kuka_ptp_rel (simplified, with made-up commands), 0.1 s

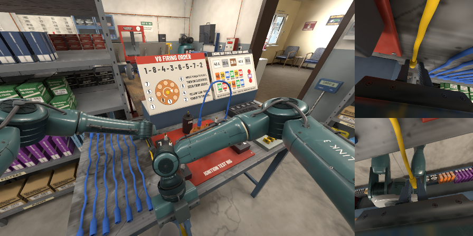R joints 92 11 -107 113 115 -81 72, 218 -27 909, -47 -19 -86, 40 -92 -1, 14. L joints 96 20 -123 84 47 -61 -74, 635 149 896, 68 22 -70, -32 95 -1, 23. Torso joints 395. Base. Camera 118 -5 1343, 83 -4 -55, -5 -100 0

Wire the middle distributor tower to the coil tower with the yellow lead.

R: GRIP(0.2)
L: PTP_REL {A1 -0.01, A2 -0.03, A3 0.00, A4 -0.05, A5 0.03, A6 0.01, A7 -0.03}
L: GRIP(0.2)
